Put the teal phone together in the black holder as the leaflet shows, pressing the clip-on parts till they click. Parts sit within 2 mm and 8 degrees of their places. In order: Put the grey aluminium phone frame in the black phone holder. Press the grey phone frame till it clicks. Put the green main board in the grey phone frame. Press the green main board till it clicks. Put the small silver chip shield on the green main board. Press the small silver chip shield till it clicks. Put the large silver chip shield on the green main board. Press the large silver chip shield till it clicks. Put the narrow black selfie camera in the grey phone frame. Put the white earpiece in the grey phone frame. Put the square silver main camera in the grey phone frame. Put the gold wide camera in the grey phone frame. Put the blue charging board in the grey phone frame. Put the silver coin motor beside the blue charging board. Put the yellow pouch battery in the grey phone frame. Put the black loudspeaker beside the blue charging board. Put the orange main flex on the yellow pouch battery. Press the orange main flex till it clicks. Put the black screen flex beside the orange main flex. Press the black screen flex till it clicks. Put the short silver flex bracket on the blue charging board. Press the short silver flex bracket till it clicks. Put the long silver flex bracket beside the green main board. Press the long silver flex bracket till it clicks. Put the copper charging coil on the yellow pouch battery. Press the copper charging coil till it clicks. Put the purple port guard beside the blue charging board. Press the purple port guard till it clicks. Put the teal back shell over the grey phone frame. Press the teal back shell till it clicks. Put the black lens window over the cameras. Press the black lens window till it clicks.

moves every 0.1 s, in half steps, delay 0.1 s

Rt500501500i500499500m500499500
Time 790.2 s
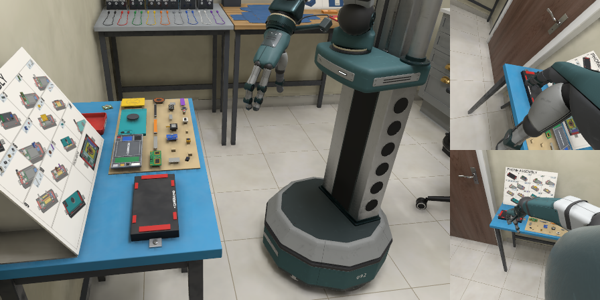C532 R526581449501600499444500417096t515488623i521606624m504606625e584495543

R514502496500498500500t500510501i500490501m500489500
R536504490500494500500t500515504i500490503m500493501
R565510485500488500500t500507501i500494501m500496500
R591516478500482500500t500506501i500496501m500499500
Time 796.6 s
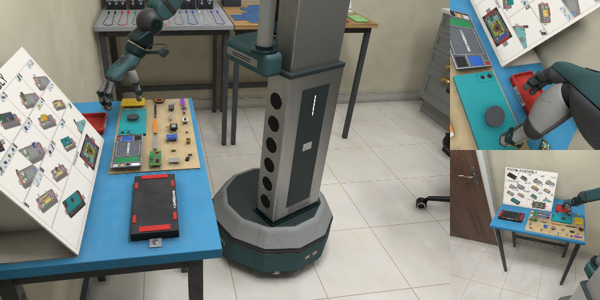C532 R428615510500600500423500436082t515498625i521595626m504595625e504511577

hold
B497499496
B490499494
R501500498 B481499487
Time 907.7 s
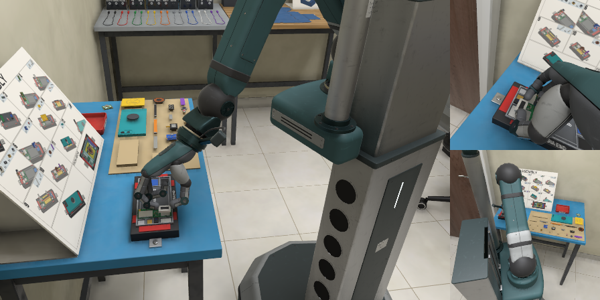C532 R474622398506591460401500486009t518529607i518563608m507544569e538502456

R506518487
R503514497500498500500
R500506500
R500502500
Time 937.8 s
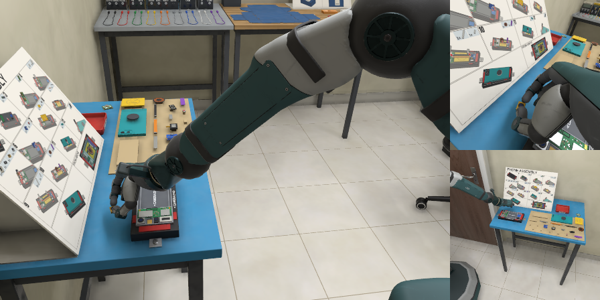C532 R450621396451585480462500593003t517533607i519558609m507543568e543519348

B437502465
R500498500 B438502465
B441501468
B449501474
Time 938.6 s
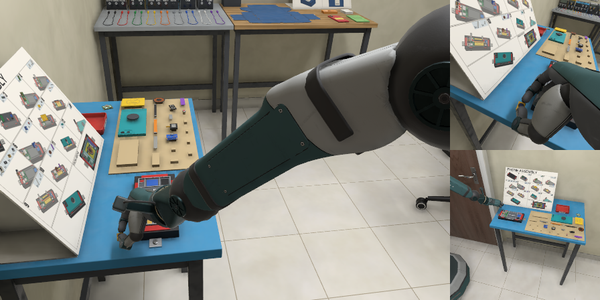C532 R457621379449585489478500598003t517533607i519558609m507543568e542519315

hold
hold
hold
R508500513500502500500 B500500500
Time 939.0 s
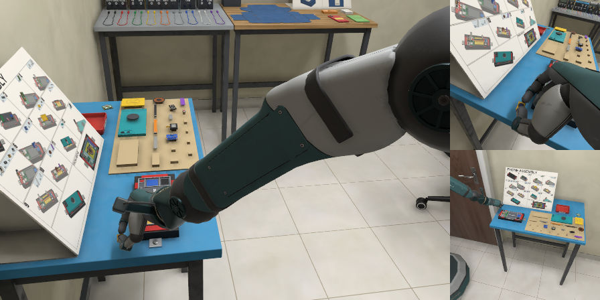C532 R457621379449585488478500598003t517533607i519558609m507543568e542519314

R519500533500506500500
R528498551500510500500
R535498561500512500500
R534498559500510500500
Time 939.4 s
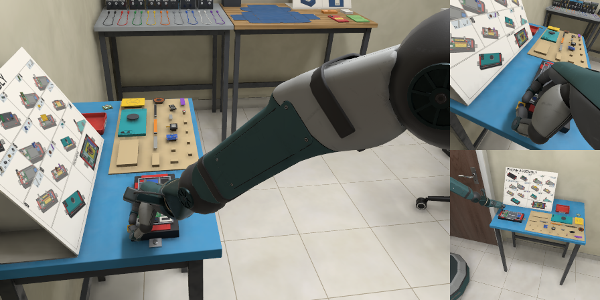C532 R462621386448585491483500599003t517533607i519558609m507543568e543520316

R527498548500508500500
R518500529
hold
hold
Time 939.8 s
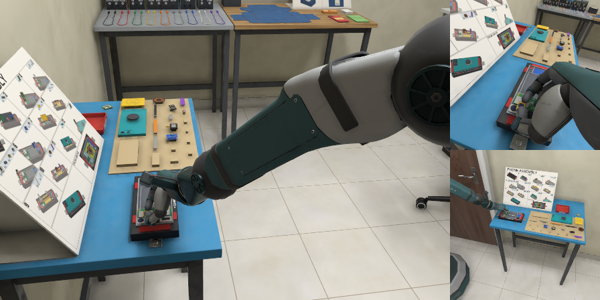C532 R466621395448585493488500599003t517533607i519558609m507543568e545521320

hold
hold
R503512505500502500500
R506522508499502502500
R505522506499502502500
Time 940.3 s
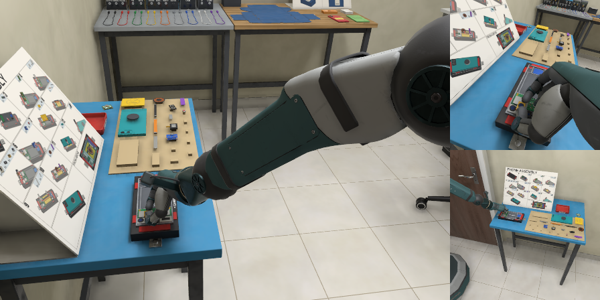C532 R467622395448585493488500599003t517533607i519558609m507543568e545522320

R501514503
hold
hold
hold
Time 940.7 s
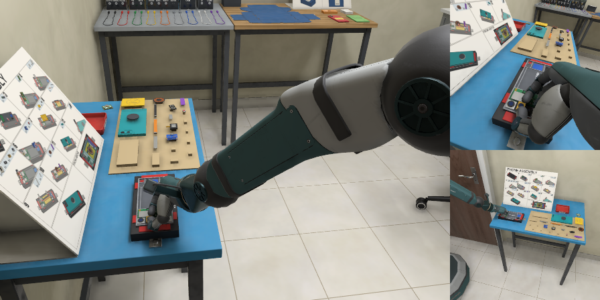C532 R467625396447585494489500599003t517533607i519558609m507543568e545524322

hold
R500502500
R500504500
hold
hold
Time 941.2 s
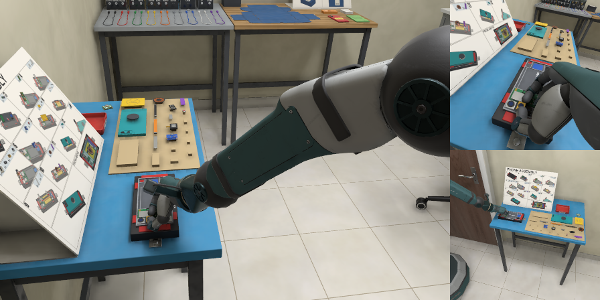C532 R467626396447585494489500599003t517532607i519558609m507543568e545524322

Rt500501499i500498499
Rt500500499i500500501
Rt500498500i500502500
Rt500495501i500505500
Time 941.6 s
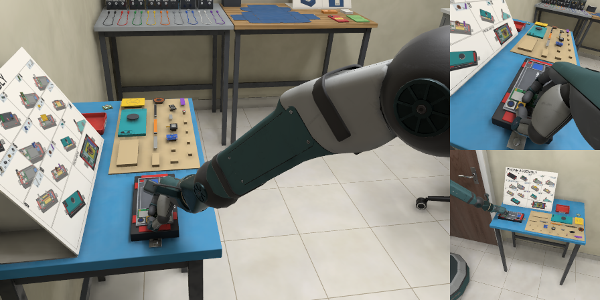C532 R467626396447585494489500599003t517532607i519558609m507543568e545524322

Rt500495500
Rt500499500
Ri499503501
Rt500501500i499503501
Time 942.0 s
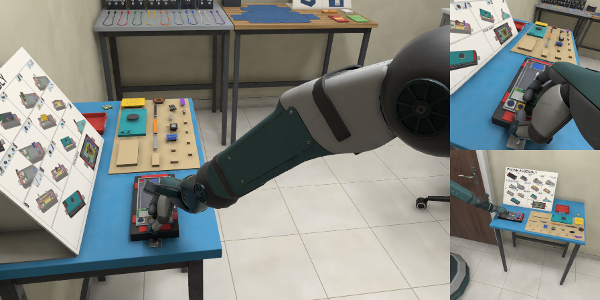C532 R467626396447585494489500599009t517528607i519561608m507543568e545524322

Ri499503501
Ri499503501
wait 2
R504490487501494496500t499491501i498514500m500500502
R508480467505488491500t499492499i498515499m500500504
R514480435507478485500i499509499m500500505
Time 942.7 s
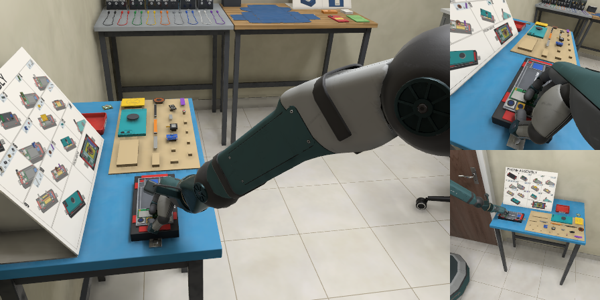C532 R467625395448585494488500599013t517527608i517567609m507543569e545523321

R520490408510470480500t500499499i500500499
R522496388512464476500i500496500
R525498378512460474500
R525496372512458474500i500498500
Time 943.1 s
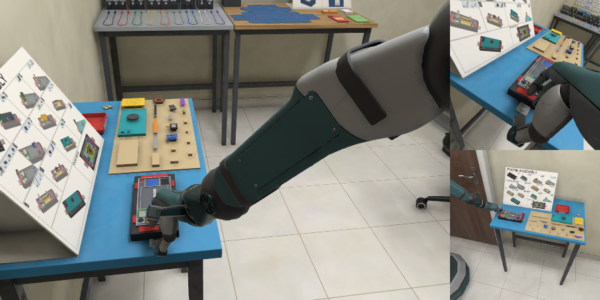C532 R472623378462592491468496595023t517521606i516574608m507543574e547513313

R526496370513456477500
R526498370513454477500
R524498369513452477500
R524498369513450477500
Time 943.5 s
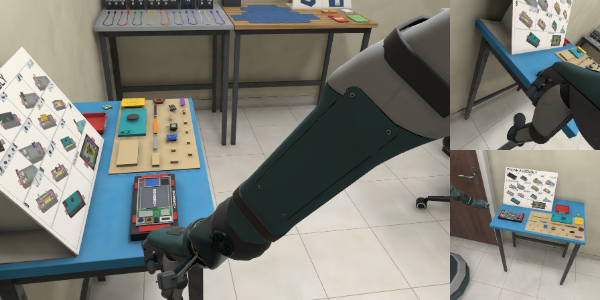C532 R479622351481598492440494579021t517521607i517573608m507543574e550503302

R524498376513452479500
R520498395510460482500
R512500420508468488500
R504500453504482493500
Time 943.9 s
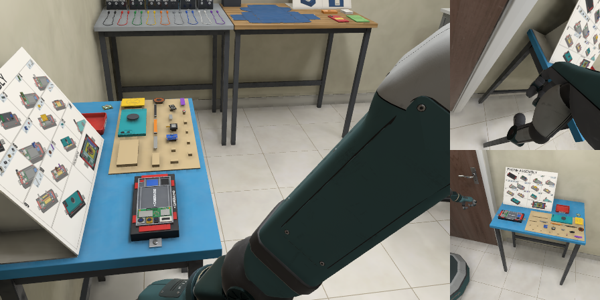C532 R484622327497600498416498555021t517521607i517572608m507543574e553496291

hold
hold
hold
hold
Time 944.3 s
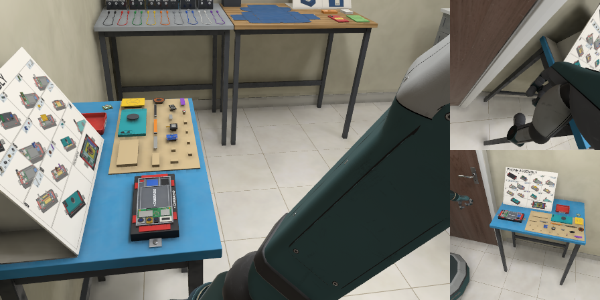C532 R485622322500600500412500548021t517521607i517572608m507543574e553495289

R501500498500500500500
B501500500
B504500502
B509500504
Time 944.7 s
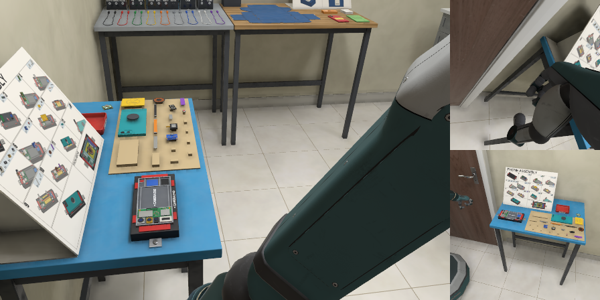C532 R485622322500600500412500548021t517521607i517572608m507543574e553495289

B515500506
B520500508
B525500511
B529500513
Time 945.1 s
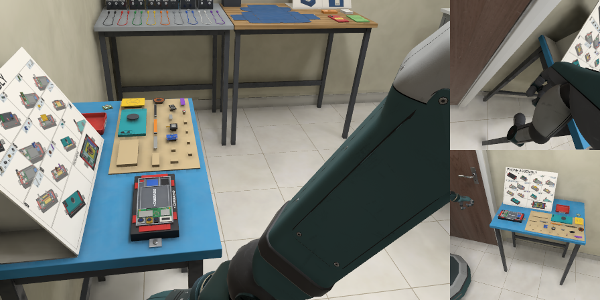C532 R486622326500600500411500546021t517521607i517572608m507543574e555495294

B534501515
B538501516
B543501516
B547501517
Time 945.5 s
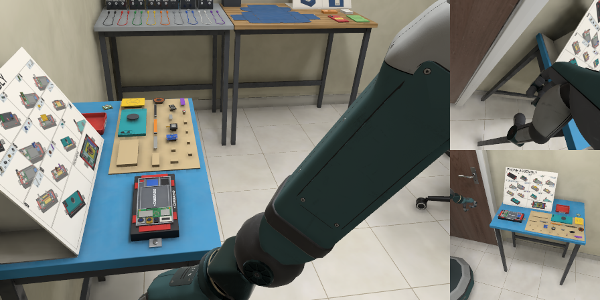C532 R488622336500600500409500542021t517521607i517572608m507543574e558495305

B551501520
R498500499 B555501522
B558501524
R500500500 B561501525
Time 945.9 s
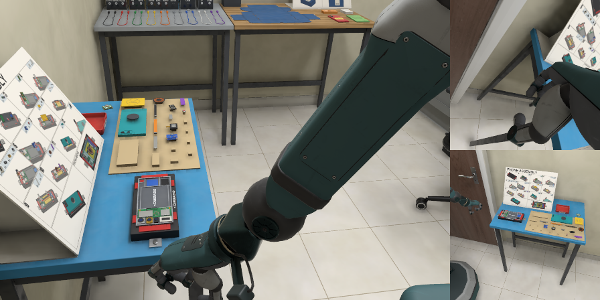C532 R490622350500600500407500537021t517521607i517572608m507543574e561495324

B564502526
B567502527
B570502527
B572502528
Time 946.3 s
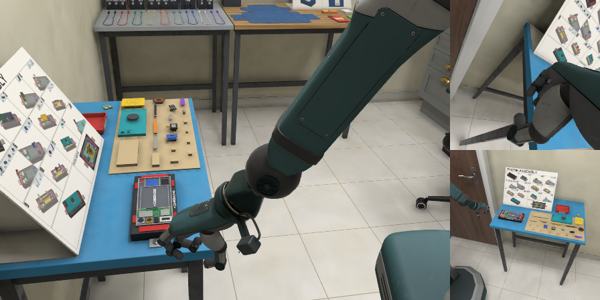C532 R491622369500600500404500529021t517521607i517572608m507543574e564495347

B573502529
B574502530
B575502530
B577502531
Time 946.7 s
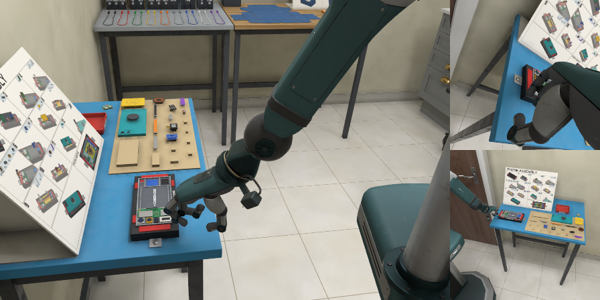C532 R491622389500600500402500521021t517521607i517572608m507543574e565495374

B577502531
B577502531
B576502531
B576502531
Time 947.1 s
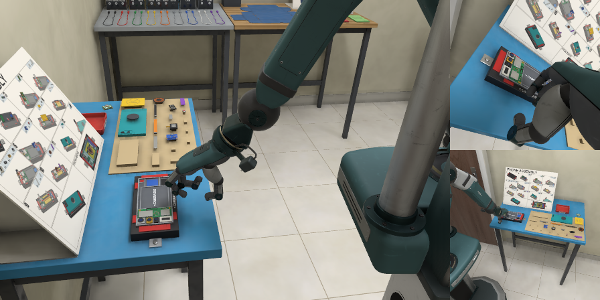C532 R488622411500600500401500512021t517521607i517572608m507543574e564495403

B575502530
B574502529
B572502529
B570502528
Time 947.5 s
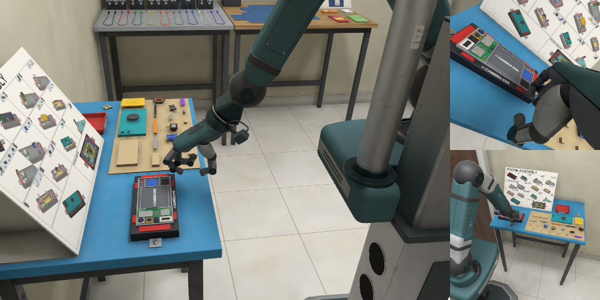C532 R484622432500600500400500503021t517521607i517572608m507543574e560495430

B567502527
B565502526
B563502525
B559502523
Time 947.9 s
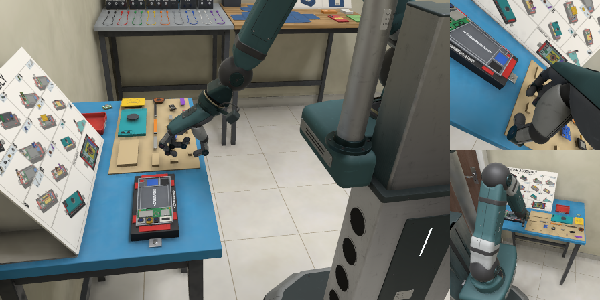C532 R479622450500600500400500494021t517521607i517572608m507543574e555495455

B556502521
B552501519
B549501518
B545501518
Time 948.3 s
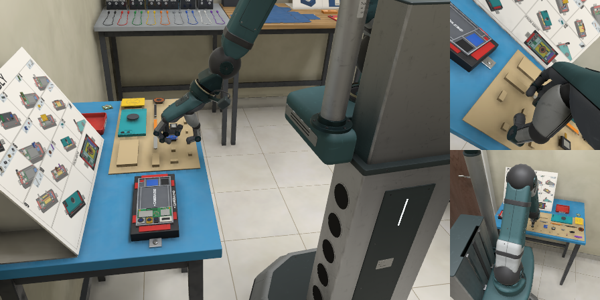C532 R473622465500600500401500488021t517521607i517572608m507543574e549495475

B540501516
B535501513
B531501512
B526501510
